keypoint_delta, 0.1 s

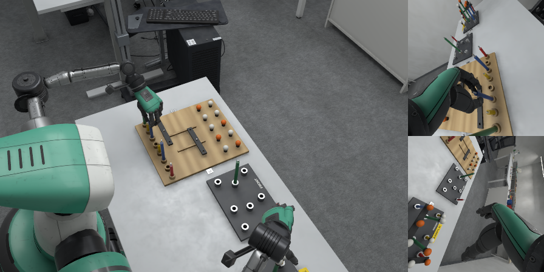R 204 883 396, 54 84 -4, -15 13 98, 96, tips 15 -12 123, 21 106 124, 4 106 125, -13 107 122, -28 104 102. L -200 1102 962, -1 100 0, -73 -1 69, 16, tips 15 -30 124, 24 -63 125, 7 -60 126, -10 -40 66, -21 -39 60. Base. Camera 1211, 0 78 63, 100 -1 0

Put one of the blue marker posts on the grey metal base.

R500500500 L500502501506500494495500505t500496500i500504500m500506499r500500499l500500500 B500500500
